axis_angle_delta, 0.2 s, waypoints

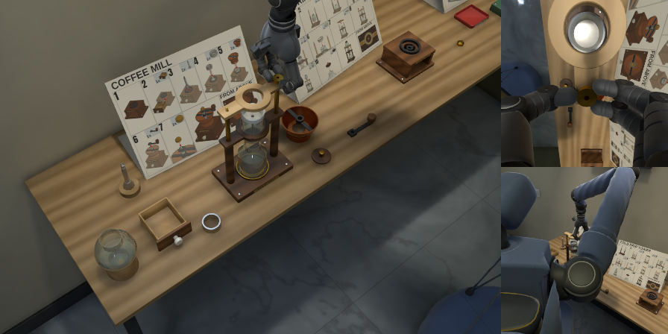R 870 -189 1094, 0 1 -100, 74 -67 0, 17, tips 0 -20 159, 15 19 160, -15 19 160. Base. Camera 706 772 2059, 14 -58 -81, -97 -24 0

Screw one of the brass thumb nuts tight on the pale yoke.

position: 0.0 0.0 0.0; rotation: -0.02 0.00 -1.00 16.3; gripper: 1.5; thumb: 0.0 -0.1 -0.1; index: 0.0 -0.1 0.0; middle: 0.0 -0.5 0.0
base: 0.0 0.0 0.0
